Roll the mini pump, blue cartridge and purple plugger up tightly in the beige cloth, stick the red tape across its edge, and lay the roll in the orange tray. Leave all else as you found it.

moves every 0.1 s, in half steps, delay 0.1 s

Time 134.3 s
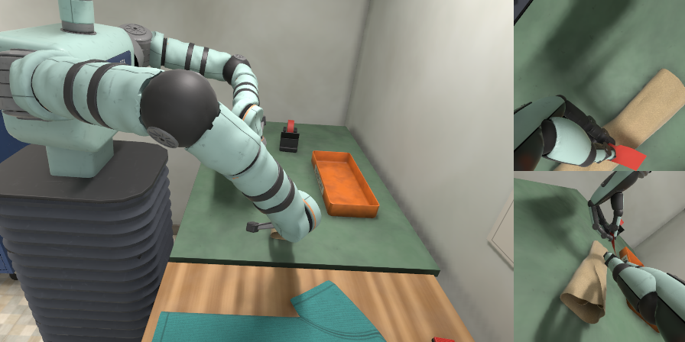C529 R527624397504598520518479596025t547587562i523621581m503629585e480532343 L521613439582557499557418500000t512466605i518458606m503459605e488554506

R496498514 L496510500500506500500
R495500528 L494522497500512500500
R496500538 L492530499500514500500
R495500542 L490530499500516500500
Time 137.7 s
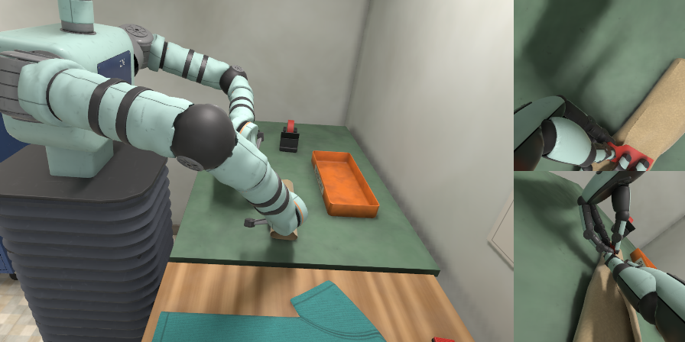C529 R526637418504597522518478596027t547587562i522621580m505632582e485545354 L519624438581557490557418493000t512466605i518458606m503459606e486562507

Rm497493508
Rm497492508 L496498502t501493498i499504498m500501499
Ri500498502m497492509 Lt501501499i500497500m500494500
Rm497491509 L494496501t501509499i500489500m500488500
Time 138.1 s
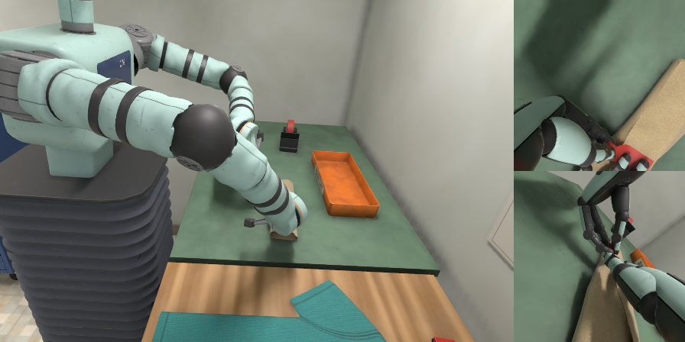C529 R526636418504597522518477596026t547587562i522621581m504631583e485545354 L519624438581557490557418493000t512466605i518457606m503459606e486562507

Ri500498502m497491510 Lt501512500i500486501m500488500
Ri500498502 L488496501i499489499m500489500
Rm497490510 L478498501i499493499
L472500501i500497499m500498500
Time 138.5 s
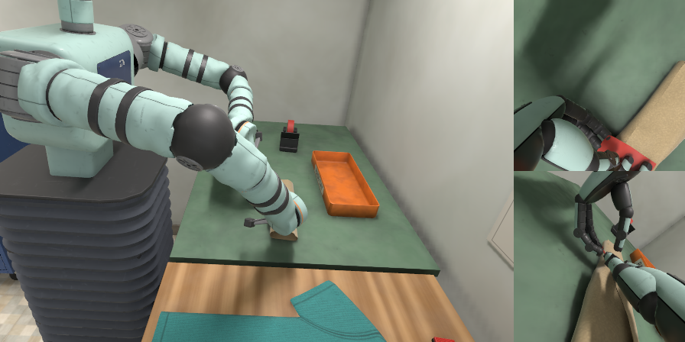C529 R526636418504597522518477596026t547587562i522620582m504631583e485545354 L517624438581557490557418493017t513475605i518445606m503446605e486562507

R498502500496500502500m498489511 L470500501i500501500
Rm498489511 L470500502m500501500
Ri501500500 L470500502
Rm499489511 L470500501
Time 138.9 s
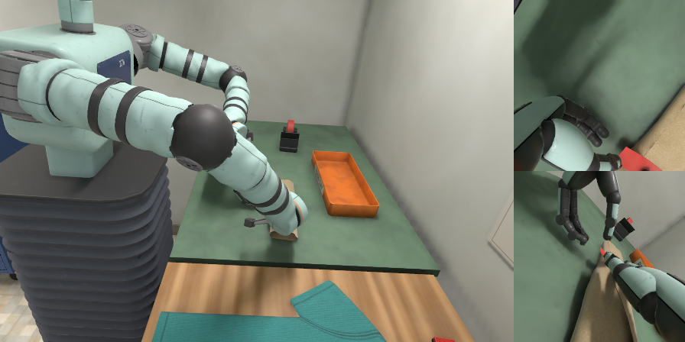C529 R526636418504597523518477596025t547587562i522619583m503630584e485545354 L511625438581557489557418493021t513477605i518444605m503444605e486563508

L470500501
Ri501500499 L478500501
Ri501501499m500488512
hold
